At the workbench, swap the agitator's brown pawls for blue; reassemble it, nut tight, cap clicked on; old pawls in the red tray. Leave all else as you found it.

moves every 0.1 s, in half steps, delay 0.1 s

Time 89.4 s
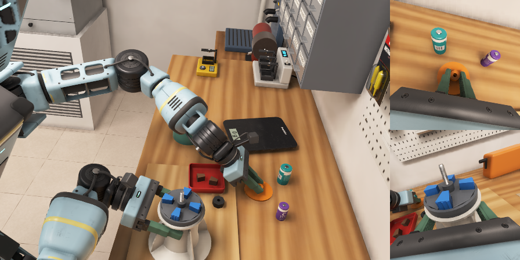C537 R503657372595526481480501402079e435642307 L556677419572569489485500401021e460622475

hold
L500476500500502500500
L498450498500504500500
L486424492500512500500e487460517
L473412484500522500500
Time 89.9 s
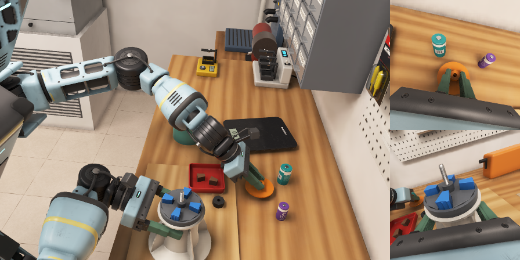C537 R503657372595526481480501402079e435642307 L556672419571569488484500401021e460620475

L457410473500530500500
L441420464500534500500
L430430459500536500500
L425440456500538500500
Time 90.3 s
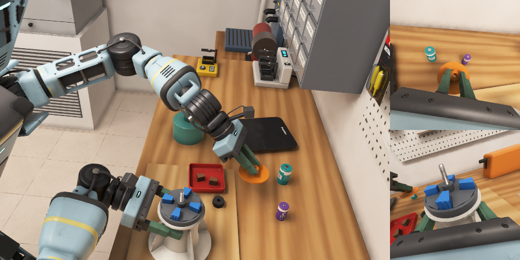C537 R503657372595526481480501402079e435642307 L546653413568569474464501407021e455611482

L421450455500538502500e478480526
L419456455500536502500e481484521
L417460454500536500500e483486519
L415462454500538500500
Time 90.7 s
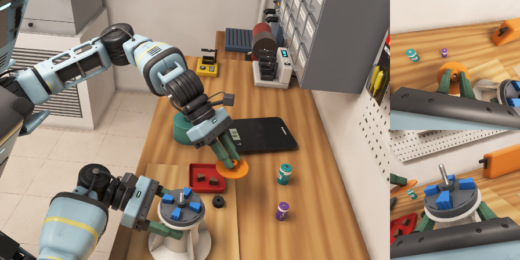C537 R503657372595526481480501402079e435642307 L529642404558569457439501421021e450607488

L413464452500538502500
L408464451498536502500
L409466453498534500500
L415468456500530500500
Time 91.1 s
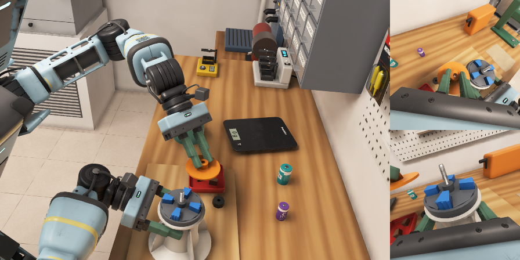C537 R503657372595526481480501402079e435642307 L512634395545569444422501438021e448605491

L433476465500522502500
L453484474500514502500e497484494
L476492488e497488496
hold
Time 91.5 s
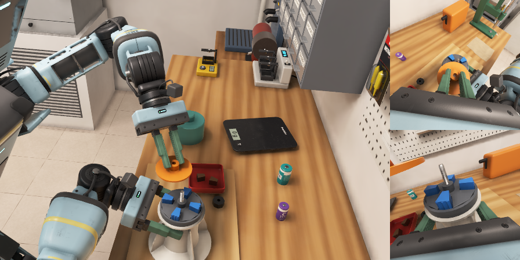C537 R503657372595526481480501402079e435642307 L495628385533569436411501455021e447603491

L500500500
L502500500
hold
hold
L508502488493500497500
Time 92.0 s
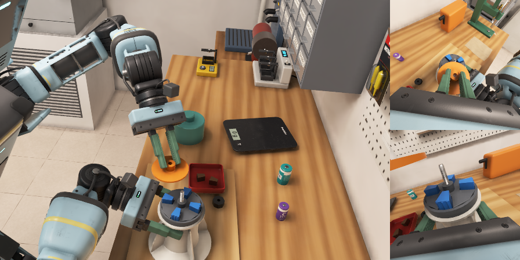C537 R503657372595526481480501402079e435642307 L494627385532569436410501456021e447603490

L516506473487500494500
L522508462480500491500
L525508457478500490500
L522508464482500491500
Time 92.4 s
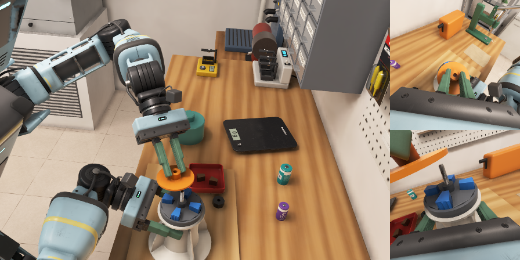C537 R503657372595526481480501402079e435642307 L497629379536560429410500456021e449605489

L516506473487500494500
L508508486491500497500
L503512495
L501508496
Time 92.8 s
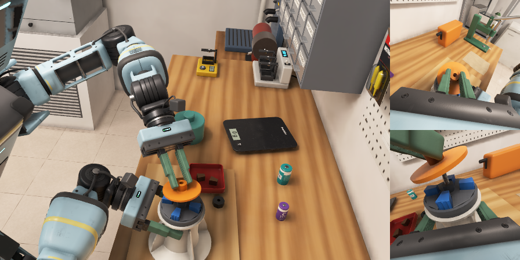C537 R503657372595526481480501402079e435642307 L500631374538553424410500456021e451608487

L503506493502500500500
L505506493511500504500
L503506495520500509500
L504504497524500512500
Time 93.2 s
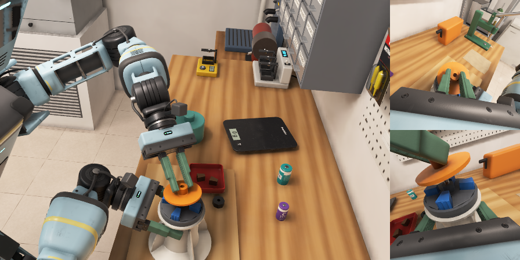C537 R503657372595526481480501402079e435642307 L501632373536557427410500456021e452608485

L502504498524500510500
L500504500515500505500
hold
L500502502
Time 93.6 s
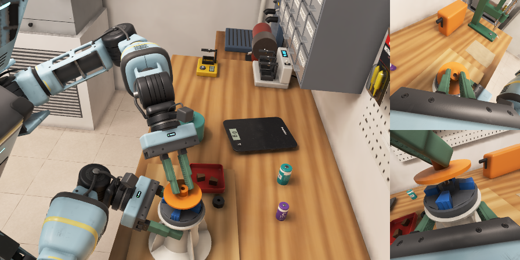C537 R503657372595526481480501402079e435642307 L501633372532569435410501456021e454604479

hold
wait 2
L500514500e498498502
L500526500
L500526502
